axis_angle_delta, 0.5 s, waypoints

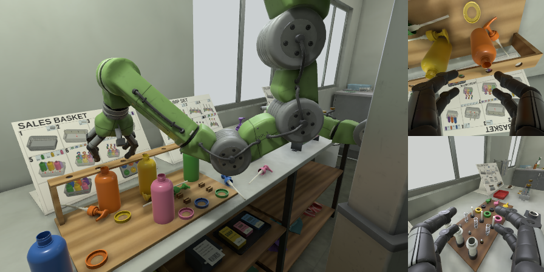R 627 -109 1036, 90 -36 -24, -37 -93 0, 68, tips 18 -42 147, 18 42 147, -18 42 146, -18 -42 147. L 275 614 1030, 45 23 -86, -28 95 10, 64, tips 18 40 147, 18 -40 146, -18 -40 146, -18 40 146. Base. Camera -375 493 1276, 92 -22 -31, -23 -97 0

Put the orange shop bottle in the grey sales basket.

right position: 0.0 0.0 0.0; rotation: 0.86 0.33 -0.39 0.1; gripper: 6.9; index: 0.0 0.0 0.0; middle: 0.0 0.0 0.0; ring: 0.0 0.0 0.0
left position: -4.1 0.9 -4.4; rotation: -0.42 -0.06 0.91 14.7; gripper: 6.4; thumb: 0.0 0.0 0.0; index: 0.0 0.1 0.0; middle: 0.0 0.0 0.0; ring: 0.0 -0.1 0.0
base: 0.0 0.0 0.0
